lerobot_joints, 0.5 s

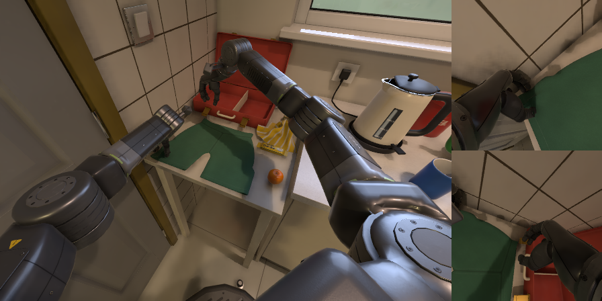R joints 78 39 -53 59 68 -70 -5, 670 -326 992, 0 0 -100, 95 30 0, 32, tips 15 24 124, 24 70 125, 6 70 126, -10 40 66, -21 39 60. L joints 80 -20 -89 29 43 -76 84, 631 -87 861, 0 0 -100, -88 -47 0, 44, tips 14 -17 124, 24 -76 126, 7 -76 125, -10 -41 66, -21 -39 60. Torso joints 285. Base. Head -30 44. Camera 87 -45 1377, 59 -36 -72, -50 -86 2
{"right_j1.pos": 78.4, "right_j2.pos": 38.6, "right_j3.pos": -53.5, "right_j4.pos": 58.7, "right_j5.pos": 68.2, "right_j6.pos": -69.8, "right_j7.pos": -5.0, "right_grip.pos": 33, "right_thumb_x.pos": 15.1, "right_thumb_y.pos": 23.6, "right_thumb_z.pos": 124.3, "right_index_x.pos": 23.6, "right_index_y.pos": 70.4, "right_index_z.pos": 125.4, "right_middle_x.pos": 6.1, "right_middle_y.pos": 70.5, "right_middle_z.pos": 125.5, "right_ring_x.pos": -9.7, "right_ring_y.pos": 39.9, "right_ring_z.pos": 66.3, "right_little_x.pos": -21.3, "right_little_y.pos": 39.0, "right_little_z.pos": 59.7, "left_j1.pos": 80.4, "left_j2.pos": -19.6, "left_j3.pos": -88.9, "left_j4.pos": 29.0, "left_j5.pos": 42.6, "left_j6.pos": -76.0, "left_j7.pos": 84.3, "left_grip.pos": 46, "left_thumb_x.pos": 14.4, "left_thumb_y.pos": -17.1, "left_thumb_z.pos": 123.9, "left_index_x.pos": 24.3, "left_index_y.pos": -76.4, "left_index_z.pos": 125.7, "left_middle_x.pos": 6.6, "left_middle_y.pos": -75.8, "left_middle_z.pos": 125.0, "left_ring_x.pos": -9.9, "left_ring_y.pos": -40.6, "left_ring_z.pos": 65.8, "left_little_x.pos": -21.0, "left_little_y.pos": -38.9, "left_little_z.pos": 59.6, "t1.pos": 285.3, "forward.pos": 0.0, "left.pos": 0.0, "turn_left.pos": 0.0, "pan.pos": -30.3, "tilt.pos": 43.6}

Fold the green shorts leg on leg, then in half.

{"right_j1.pos": 78.4, "right_j2.pos": 38.5, "right_j3.pos": -53.5, "right_j4.pos": 58.4, "right_j5.pos": 68.2, "right_j6.pos": -69.8, "right_j7.pos": -5.1, "right_grip.pos": 33, "right_thumb_x.pos": 15.2, "right_thumb_y.pos": 23.4, "right_thumb_z.pos": 124.3, "right_index_x.pos": 23.6, "right_index_y.pos": 70.7, "right_index_z.pos": 125.9, "right_middle_x.pos": 6.0, "right_middle_y.pos": 70.5, "right_middle_z.pos": 125.5, "right_ring_x.pos": -9.7, "right_ring_y.pos": 40.0, "right_ring_z.pos": 65.9, "right_little_x.pos": -21.5, "right_little_y.pos": 39.0, "right_little_z.pos": 59.6, "left_j1.pos": 79.6, "left_j2.pos": -20.5, "left_j3.pos": -88.9, "left_j4.pos": 26.7, "left_j5.pos": 42.3, "left_j6.pos": -74.6, "left_j7.pos": 83.7, "left_grip.pos": 46, "left_thumb_x.pos": 14.6, "left_thumb_y.pos": -17.1, "left_thumb_z.pos": 123.9, "left_index_x.pos": 24.8, "left_index_y.pos": -76.5, "left_index_z.pos": 125.7, "left_middle_x.pos": 5.5, "left_middle_y.pos": -76.8, "left_middle_z.pos": 126.0, "left_ring_x.pos": -9.9, "left_ring_y.pos": -40.6, "left_ring_z.pos": 65.9, "left_little_x.pos": -21.6, "left_little_y.pos": -38.8, "left_little_z.pos": 59.7, "t1.pos": 285.3, "forward.pos": 0.1, "left.pos": 0.0, "turn_left.pos": 0.0, "pan.pos": -30.2, "tilt.pos": 43.5}
